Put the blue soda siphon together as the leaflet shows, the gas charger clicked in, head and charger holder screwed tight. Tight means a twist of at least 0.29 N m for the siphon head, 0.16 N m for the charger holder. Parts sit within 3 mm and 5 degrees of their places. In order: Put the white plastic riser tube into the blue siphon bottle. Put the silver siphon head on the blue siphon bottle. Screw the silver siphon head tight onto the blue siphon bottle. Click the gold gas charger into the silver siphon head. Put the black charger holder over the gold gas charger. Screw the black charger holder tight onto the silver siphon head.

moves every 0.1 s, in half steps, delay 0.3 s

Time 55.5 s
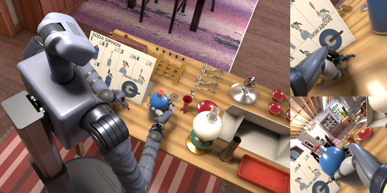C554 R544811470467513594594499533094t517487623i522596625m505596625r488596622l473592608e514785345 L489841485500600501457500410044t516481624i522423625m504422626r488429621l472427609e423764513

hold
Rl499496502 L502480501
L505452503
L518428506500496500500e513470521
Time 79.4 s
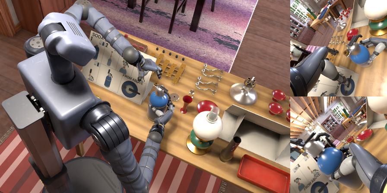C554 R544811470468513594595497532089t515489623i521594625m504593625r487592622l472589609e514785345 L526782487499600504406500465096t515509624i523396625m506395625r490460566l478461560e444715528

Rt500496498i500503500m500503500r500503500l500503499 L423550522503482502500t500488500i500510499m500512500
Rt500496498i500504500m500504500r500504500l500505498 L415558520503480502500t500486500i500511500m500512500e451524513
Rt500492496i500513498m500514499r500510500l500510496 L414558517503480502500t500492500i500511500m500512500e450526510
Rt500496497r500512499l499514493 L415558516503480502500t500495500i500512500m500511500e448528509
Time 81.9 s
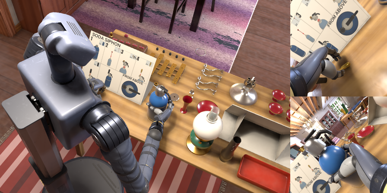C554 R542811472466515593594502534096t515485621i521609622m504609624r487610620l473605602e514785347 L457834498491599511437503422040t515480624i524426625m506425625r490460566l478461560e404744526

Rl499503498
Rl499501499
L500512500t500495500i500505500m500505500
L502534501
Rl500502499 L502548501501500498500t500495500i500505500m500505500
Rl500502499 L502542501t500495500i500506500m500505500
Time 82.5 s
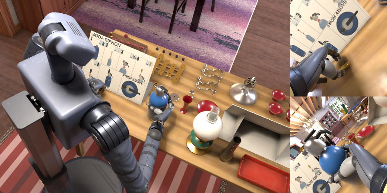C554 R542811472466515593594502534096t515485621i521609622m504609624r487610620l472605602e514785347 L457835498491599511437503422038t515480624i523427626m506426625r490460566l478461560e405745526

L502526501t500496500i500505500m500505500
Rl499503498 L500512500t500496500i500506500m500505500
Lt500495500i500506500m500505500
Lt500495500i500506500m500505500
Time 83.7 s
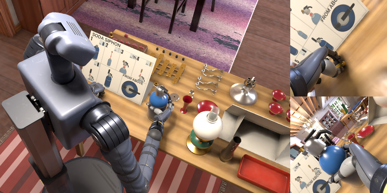C554 R542811472466515593594502534096t515485621i521609622m504609624r487610620l473604602e514785347 L458843498492599512437504422014t515469624i524441626m506440625r490460565l479461559e406749524

Ll501500498
Lr500500497l500500498
Rl499504498
R502500501t500506503i500494503m500492501r500495502l500495503 L500494500r500499497l500500498
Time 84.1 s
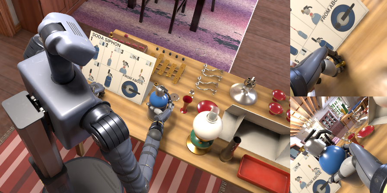C554 R542811472466515593594502534096t515485621i521609622m504609624r487610620l473604602e514785347 L458843498492599512437504422012t515468624i525441625m507440625r490460561l479460556e406749524

R504498500504502498500t500511503i500489503m500487501r500489502l500491505 L502472501e496478511
R505496499i500489503 L509450501498498496500r500499497l500499498e490466517
Rt500498499l500496502 L524430495491498488500e478456518
R503500499501500498500t500506501m501498500r500495500 L540422491484496479500e472454516
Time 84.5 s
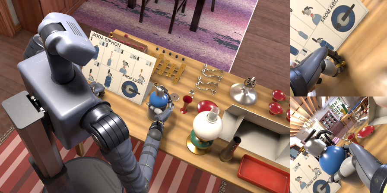C554 R543811472466514593594501534096t515488623i521604625m504603625r487605621l472600605e514785347 L458840498492599512437504422012t515468624i525441625m507440625r490459559l479460554e406748525

Rt501519504i500492502m501496501 L550430490480496475500t503485496i498509498r500499499l500499499e474460513
Rt502532505i500487503m501494501 L553440489478496474500e478468510
Rr500496501 L555444488479496472500e483472509
Rt501534504i500481501m500488500r500495501l500497501 L557448489479496472500i498509497r499499499l500499499
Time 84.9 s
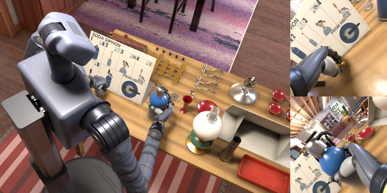C554 R543810472467514593594500534096t515488623i521599625m504599625r487598621l473596607e514785346 L466824496506600502440505420013t515468624i525441626m507440625r490459557l478459552e401739528

Ri500480501l500496502 L556448491478496471500
L554450490478496471500
Ri500482501l500499501 L555450488478496471500
Rl500501500 L555450488479496472500
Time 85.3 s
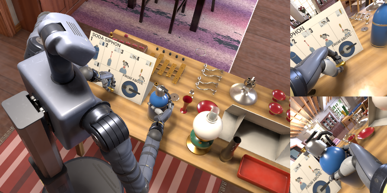C554 R543810472466514593594500534094t515490623i521599625m504599625r487598622l472594607e514785346 L481810493530594485444504417012t515468625i524441626m507440625r489457556l478458551e399735529

Rl500499500 L555450488480496470500e502490504
L555450488479496469500
Rl500501500 L557450489478496471500
Rl500499501 L555450488479496472500
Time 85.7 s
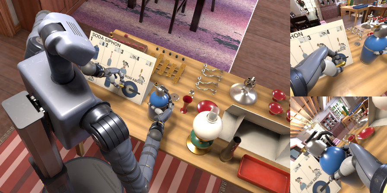C554 R543810472467514593594500534094t515490624i521599625m504599625r487598622l472594607e514785346 L494798490550582472447504415012t515468625i524441626m507440625r489457556l478458551e398734529

L555452488479496472500
Rl500501500 L556452486478496471500e521508500
Rl500498501 L558452487478496471500e526512499
L558452487479496472500e522530490
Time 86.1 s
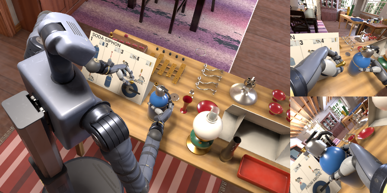C554 R543810472467514593594500534094t515490624i521599625m504599625r487598622l473594607e514785346 L508785487567564462450501413012t515468625i524441626m507440625r489457556l478458551e401736529

Rl500499500 L556452486479496472500e513548482
L556454486478496471500e515558474
Rt501533504l500498501 L558456487478496471500e518564469
L558464487479494472500e524568463
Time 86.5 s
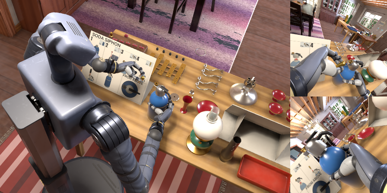C554 R543810472467514593594500534094t515490624i521599625m504599625r487598622l473594608e514785346 L521773484580541456453498412012t515468625i524441626m507440625r489457556l478458551e405743527

L554482487483494474500e523570456
L540502491487496479500e514566452
L519522495493498489500e498552460
L503528499e491534472
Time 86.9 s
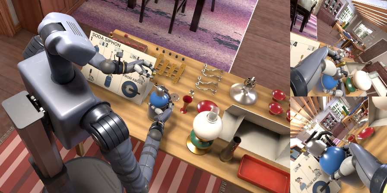C554 R543810472467514593594500534094t515490624i521599625m504599625r487598622l472594608e514785346 L532766481587520455455495411012t515468625i524441626m507440625r489457556l478458551e410758519

L499518502
hold
hold
hold
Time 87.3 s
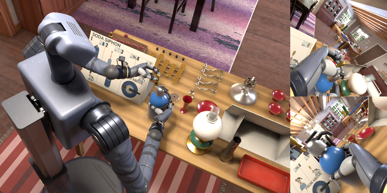C554 R543810472467514593594500534094t515490624i521599625m504599625r487598622l472594608e514785346 L535770481588514455455495411012t515468625i524441626m507440625r489457556l478458551e409766512

R499506502 L497504501493500496500t504484495i498509496m499505498
R501510503 L496506500490500494500e487518483
R501514503 L497506501493500496500
R500516500 L499506502e494510490
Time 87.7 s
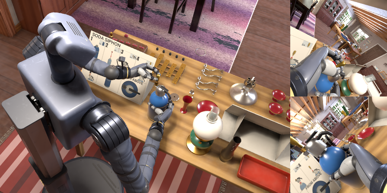C554 R543810472467514593594500534094t515490624i521599625m504599625r487598622l472594608e514785346 L535770480588513455455493411012t515468625i524441626m507440625r489457556l478458551e409767511

R502516501
Rt498533504i499481502r501496500l499499500
hold
hold
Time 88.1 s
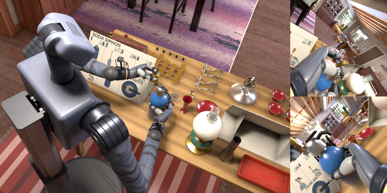C554 R543811472467513593594499534094t518489624i522599625m504599626r488598622l473593608e514785347 L534770480588510454455492411013t516468625i524441625m506441625r489457556l478458551e407770508

Rt496533504r500495501
L502504504
L504504505
hold
Rt495533504r500497500 Lt502484495m500504499
L502504504
hold
